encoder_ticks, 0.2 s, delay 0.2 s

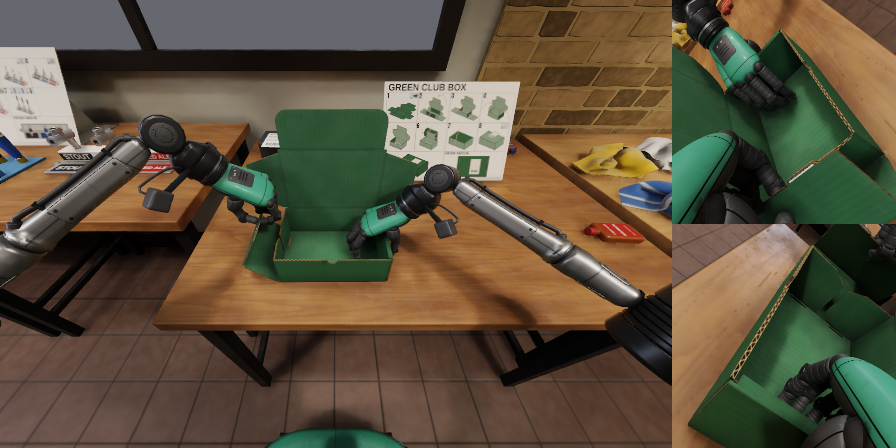R joints 65 41 -55 94 90 -74 -48, 512 -90 17, 0 0 -100, 2 100 0, 63, tips 15 7 124, 21 85 126, 4 85 125, -13 81 122, -27 82 109. L joints 65 50 -43 105 87 -81 -46, 521 157 106, 17 8 -98, -7 99 7, 0, tips 17 -35 106, 20 -50 107, 7 -46 66, -10 -41 57, -21 -41 52. Torso joints 173. Base. Head 0 32. Camera 181 0 439, 71 0 -70, 0 -100 0
2783,2514,1424,3122,3069,1206,1500,63,15,7,124,21,85,126,4,85,125,-13,81,122,-27,82,109,2787,2612,1564,3242,3037,1126,1525,0,17,-35,106,20,-50,107,7,-46,66,-10,-41,57,-21,-41,52,173,0,0,2048,2047,2416

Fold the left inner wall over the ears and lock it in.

2785,2508,1410,3115,3052,1202,1506,62,15,7,124,21,84,125,4,84,125,-13,80,122,-27,82,109,2868,2522,1488,3235,2939,1052,1630,0,20,-51,97,23,-37,97,7,-46,63,-11,-43,56,-21,-42,50,173,0,0,2048,2047,2416
